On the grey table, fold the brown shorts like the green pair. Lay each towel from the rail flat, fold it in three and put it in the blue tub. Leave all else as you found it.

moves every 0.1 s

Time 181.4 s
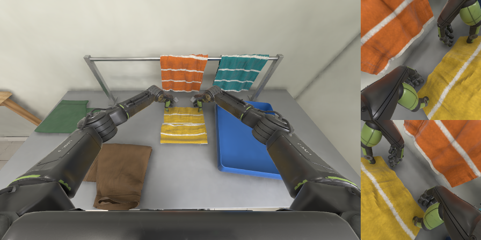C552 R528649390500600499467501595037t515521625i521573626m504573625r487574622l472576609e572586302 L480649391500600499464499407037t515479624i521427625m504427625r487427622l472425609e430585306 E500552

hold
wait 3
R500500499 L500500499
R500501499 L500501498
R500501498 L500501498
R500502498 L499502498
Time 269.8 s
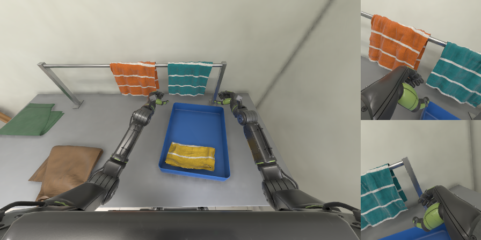C552 R555623384435547560560483578039t515520625i521574625m504574625r487575622l472577609e579621262 L475623386566547558558516420039t515481624i520426625m504426625r487425622l472423610e429623269 E500552

R496500503493509515500e476507504 L503501502494492486500e511501504
R495500502494508514500 L503500502494492485500e510500504
R496500501494508514500 L503500502493492485500e510499504
R495500501494508514500e481503504 L504500501493492486500e509499504
R495500500494507513500e489501503 L504500500494492487500e506498504
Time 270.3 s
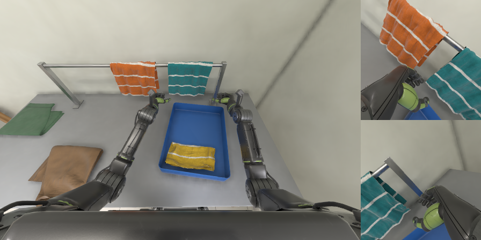C552 R553623386434536566573511568039t515520625i521574625m504574625r487575622l472577609e567624263 L477624388569536563571488430039t515481624i520426625m504426625r487425622l472423610e434623270 E500552

R496500500495506511500e494500503 L504500499495493488500e504498504
R497499500496505509500e497499503 L502499499496495491500e502498503
R497499499497504506500 L502499499498497494500
R498498499499502503500e499500501 L501499499499498497500e501499502
hold
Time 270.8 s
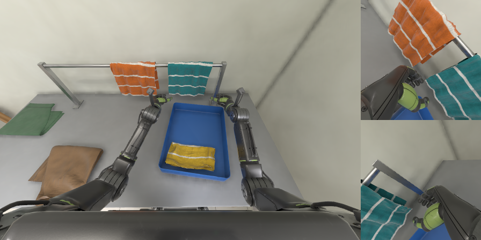C552 R552624387434530569575527560039t515520625i521574625m504574625r487575622l472577609e565624264 L479624388568530567573473438039t515481624i520426625m504426625r487425622l472423610e436623271 E500552

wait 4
L500498499
hold
hold
hold
R499499499 L499499500
R497500501500501500500e500499502 L499500501e496498503
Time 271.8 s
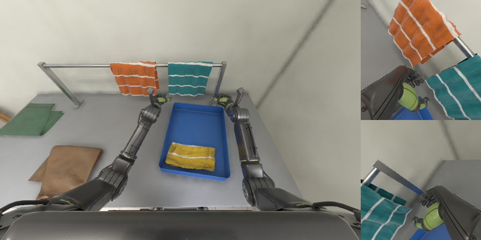C552 R552624387434530569575527560039t515520625i521574625m504574625r487575622l472577609e565624264 L478624388568530567573473438039t515481624i520426625m504426625r487425622l472423610e436622272 E500552

R495501502500502500500e500499503 L498501502500499500500e495497505
R495501502 L498501502e497497504
R495502502501501499500 L498500502501499501500e499498504
R496501502501501499500 L498499502e499498504
R496501502500502499500e497499504 L499500502500499500500e499498504
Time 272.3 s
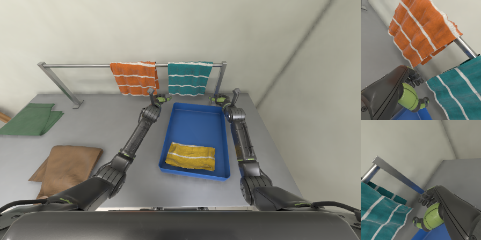C552 R550625389437530571577525558039t515520625i521574625m504574625r487575622l472577609e564624265 L478624390566530568575474439039t515481624i520426625m504426625r487425622l472423610e434621273 E500552

R496500503 L499501503500499500500e500498504
R495501503500501500500 L499501503e501498504
R495501502501501500500 L499500502501499500500e501498504
R496500502501502499500e496499503 L499500502e500498504
R496500502 L499500503500499501500e500497504
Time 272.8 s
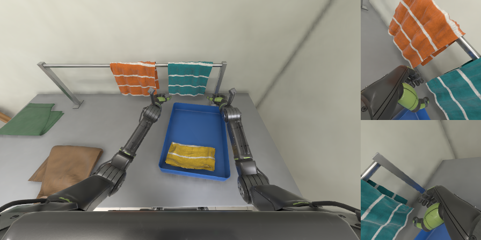C552 R547626391439531573579524556039t515520625i521574625m504574625r487575622l472577609e562624267 L477625392565530570576474440039t515481624i520426625m504426625r487425622l472423610e434620275 E500552

R496500503500501499500 L499500503500499501500e501497505
R496501503500502499500 L499500503e501498504
R496501503e495499504 L499500502501499500500e501498504
R496501502501501500500e498498504 L499500502501498500500e501497504
R497501502501501499500e497498504 L500500503
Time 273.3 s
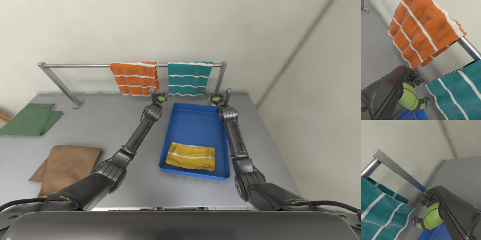C552 R545627393441531575581523554039t515520625i521574625m504574625r487575622l472577609e559623268 L477626394563530571578475442039t515481624i520426625m504426625r487425622l472423610e434619277 E500552

R496500503500502499500e495499504 L500500503500499501500
R496500503e495498505 L500500503
R496500503501501500500e495498504 L499500503500499500500e500497505
R496500503501502499500e495498504 L499500503501499500500e500496505
R496501503 L500501503501499501500e501497505
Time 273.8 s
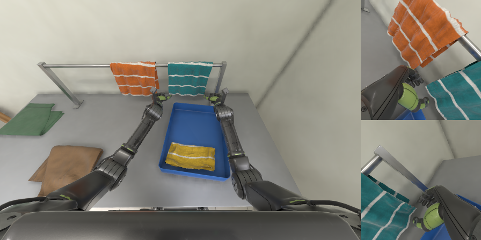C552 R543628395444531577583522552039t515520625i521574625m504574625r487575622l472577609e557623270 L477627396562530573579477443039t515481624i520426625m504426625r487425622l472423610e435618278 E500552

R497501503500501499500 L500499503e502497505
R497500503500502499500 L500500503500499500500e502497505
R497499503 L500500503500498500500e502497505
R497500503501501500500e498498505 L500500503
R497500504501501500500e498497505 L500500503500499501500
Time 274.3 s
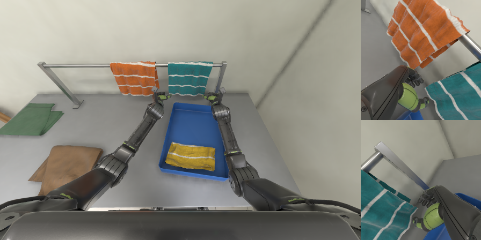C552 R542629398446531578584521550039t515520625i521574625m504574625r487575622l472577609e554622272 L477628399560531574580477445039t515481624i520426625m504426625r487425622l472423610e435617281 E500552

R497500504500502499500e496497506 L500499504
R497501503500502499500e496497505 L500499504501499500500
R496500503e496497505 L500500503501499500500
R497500504e497496506 L500500503
R498500504e499496506 L500500503
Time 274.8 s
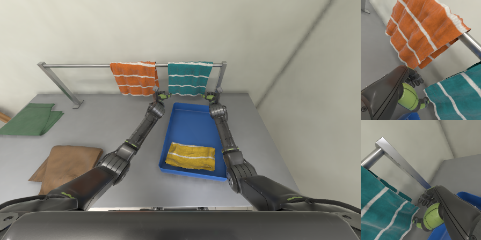C552 R541630400448532579585520548039t515520625i521574625m504574625r487575622l472577609e552620274 L477628401559530575581478445039t515481624i520426625m504426625r487425622l472423610e437616282 E500552

R498500503e501496506 L501499503
R498500503e502496506 L501499504
R498500504e502496507 L501499504
R498500504e502496507 L501500503
R498500504e502495507 L501500503
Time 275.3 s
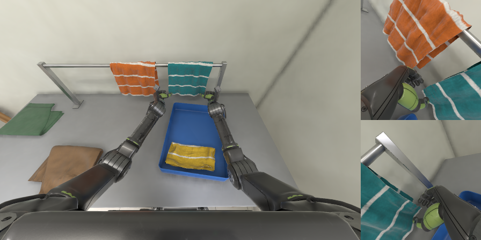C552 R539631403448532579585520548039t515520625i521574625m504574625r487575622l472577609e553619277 L478629404559530575581478445039t515481624i520426625m504426625r487425622l472423610e439614284 E500552

R499500504e502495507 L501499504
R499499504e501495507 L501499504
R498500504e499496507 L502499504
R498499504e497495507 L502500504
R497499504e496495506 L503500503
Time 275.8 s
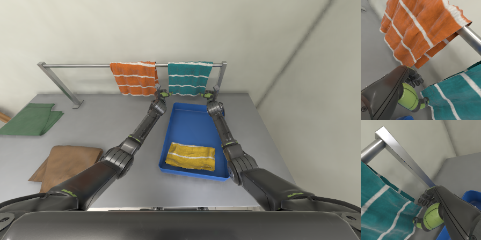C552 R539631406448532579585520548039t515520625i521574625m504574625r487575622l472577609e554617280 L479629407559530575581478445039t515481624i520426625m504426625r487425622l472423610e441613286 E500552

R496498503e496496506 L503498502
R496500502500501500500e495496505 L504499502
R496499502 L504499502
R496498502 L505498501
R496499501 L505499500
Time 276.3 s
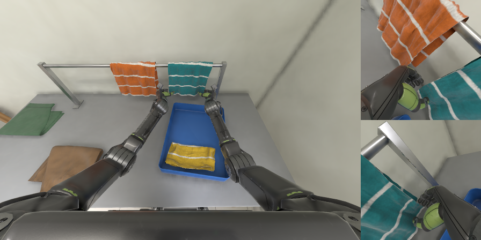C552 R536632408448532580586520548039t515520625i521574625m504574625r487575622l472577609e551615282 L481630408559530575581478445039t515481624i520426625m504426625r487425622l472423610e443611288 E500552

R496498500 L505499500
R496499500 L505498500
R496499499 L506498499
R497499499 L505498499
R498499499 L503499499
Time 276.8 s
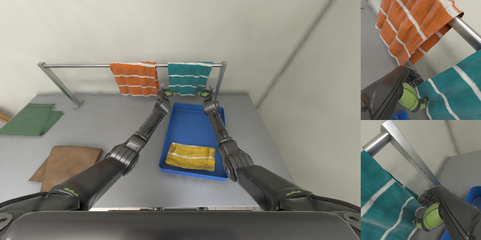C552 R534632408448532580586520548039t515520625i521574625m504574625r487575622l472577609e550615282 L484629408559530575581478445039t515481624i520426625m504426625r487425622l472423610e446610289 E500552

R499498499
hold
hold
hold
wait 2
R501499498
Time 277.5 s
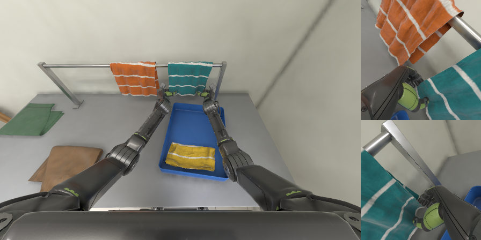C552 R534632408448532580586520548039t515520625i521574625m504574625r487575622l472577609e549614282 L484630408559530575581478445039t515481624i520426625m504426625r487425622l472423610e446610289 E500552

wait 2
R500498499
hold
Rt500501500r500497500l501496500 Lr500503500l500504500
Rt500505499i500498500m500499500r500494500l501493500 Lt501495500i500502500m500501500r500506500l500507500
Rt500501500m500498500r500499500l500498500 Lt500498500r500501500l500502500
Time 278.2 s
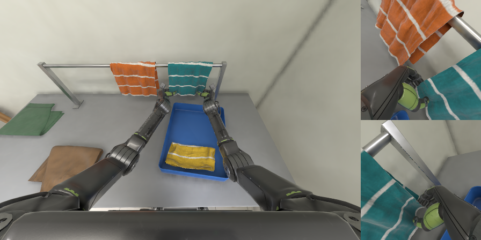C552 R535632408448532580586520548036t515522624i521573625m504573625r487571622l473572609e550615282 L484630408559530575581478445037t515479624i520427625m504427625r487429622l472428610e446610289 E500552

Rt500504500i500498500r500496500l500497500 Lt501494500i500503500m500502500r500504500l501503500
R500498498t500501500i500498500m500498500r500501500l500501500 Lt500499500m500503500r500499500l501499500
Rt500504500i500498500r500496500l500496500 Lt500496500i500502500m500501500r500504500l500504500
R499498499t500499500r500501500l500501500 Lt500491498i500505499m500503499r500504500l500504500
Rt500501500i500498500m500497500r500499500l500499500 Lt501488497i500506499m500503499
R500497499t500504500i500498500m500499500r500496500l500497500 Lt501487497i500507499m500505499r500503500l500503500
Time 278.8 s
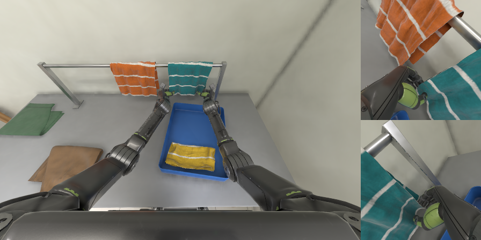C552 R534631408448532580586520548030t515524624i521569625m504570625r487569622l472571609e550615282 L484630408559530575581478445019t516467622i520435624m504431624r487434622l472432610e446610289 E500552

R500497498t500503500i500497500m500497500r500498500l500498500 Lt501490498i500506499r500502500
Rt500505499r500496500l500495500 Lt500492498i500506499m500504500r500503500l500503500
Rt500499500m500498500r500501500l500501500 Lt500497500i500503500m500503500r500503500l500503500
Rt500501500i500498500m500497500r500499500l500499500 Lt499501501r500504500l500504500
R499498499t500503500m500499500r500497500l500497500 L500498499t499504501m500502500l500503500
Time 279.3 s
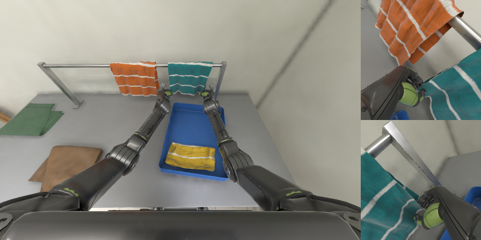C552 R534631408448532580586520548023t515528624i521566625m504566625r487566622l472568609e550615282 L484630408559530575581478445006t516459621i520440624m504436624r487439622l472437610e446610289 E500552

R499497499t500501500m500498500r500499500l500499500 Lt499513503i501494501m500499501r500497500l500496500
Rt500505499i500497500r500495500l500495500
Rt500499500i500499500r500502500l500502500
Rr500502500 Lt500503501i500499501
Ri500501500
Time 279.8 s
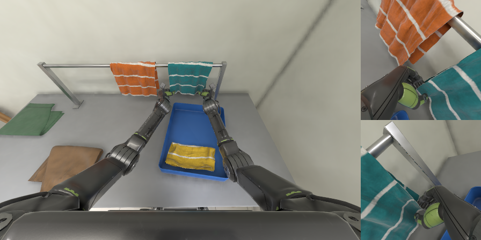C552 R534630408448532580586520548020t515530624i521564625m504565625r487565622l472567609e550615282 L484629408559530575581478445022t515472624i521435625m504435625r487435622l472432610e446610289 E500552

hold
hold
hold
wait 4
Ri500499500m500499500r500498500l500498500 Lt500498500i500502500m500501500r500502500l500502500
Rt500504500i500495500m500495500r500494500l500495500 Lt500494500i500506500m500504500r500506500l500506500
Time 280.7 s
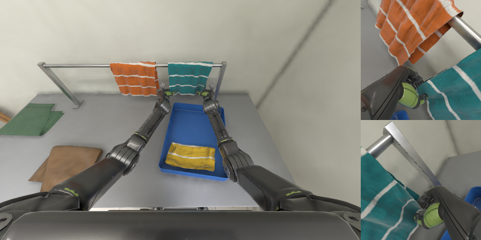C552 R534630408448532580586520548020t515529624i521564625m504565625r487565622l472567609e550615282 L484629408559530575581478445020t515471624i521436626m504436625r487436622l472433610e446610289 E500552

Rl500495500
Rt500504500i500495500m500495500r500494500l501494500 Lt500495500i500506500m500505500r500506500l500506500
Rt500503500i500495500m500495500r500494500l501494500 Lt500495500i500506500m500505500r500506500l500506500
Rt500503500i500495500m500495500r500494500l500495500 Lt500496500i500506500m500505500r500506500l501506500
Rt500503500i500494500m500495500r500494500l500495500 Lt500495500i500507499m500505500r500506499l501507499
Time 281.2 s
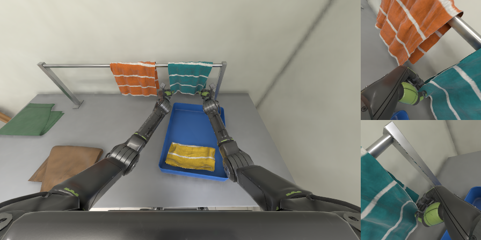C552 R534630408448532580586520548006t515535624i521556626m504556625r487555622l472558609e550615282 L484629408559530575581478445003t515463625i521446626m504444625r487446622l472443610e446610289 E500552

Rt500504500i500494500m500495500r500494500l500495500 Lt500495500i500507499m500505500r500506499l500506499
Ri500494500m500495500r500494499l500494500 Lt500495500i500506499m500505500r500506500l500506500
Rt500504500i500494499m500495500r500495499l500494500 Lt500493500m500505500l500505500
Rt500504500i500495498m500495499l500495500 Lt500492499i499505498m500505500
Rt500505500m500495500 Lt500495499i499504499m500501500
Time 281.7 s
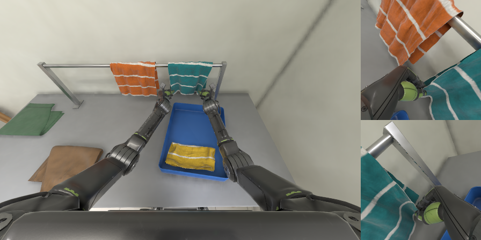C552 R534630408448532580586520548000t515537625i522550626m504549626r487547621l472550610e550615282 L484629408559530575581478445000t515461626i522448626m504449626r487453622l472451609e446610289 E500552

Rt500507500 Lt501487495i499509497m500503498
Rt501508498i499495499m500498499 Lt502479492i498513495m500505497
Rt502517494i498490497m500495497 Lt503474489i498516494m500506497
Rt503525489i498486494m501492495
Rt503525489i498486494
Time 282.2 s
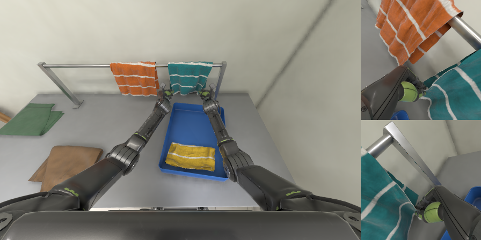C552 R534630408448532580586520548000t515540625i523549625m504549626r487547621l472549609e550615282 L484629408559530575581478445000t514459625i521450625m503450625r487453622l472451609e446610289 E500552

Lm501505497
Rt502523490
hold
hold
hold
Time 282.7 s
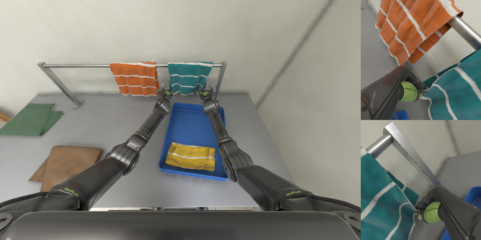C552 R534630408448532580586520548000t515540625i521550625m505549626r487547621l472549609e550615282 L484629408559530575581478445000t514459625i521450625m504450625r487453622l472451609e446610289 E500552

R500497494 L500498494
R501496489499499500500 L499497489499499500500
R501494483498498501500e515507491 L499496483498499501500
R502491479498498501500e522507490 L499494480498499501500
R502489477497498501500e526505490 L499491478498500500500
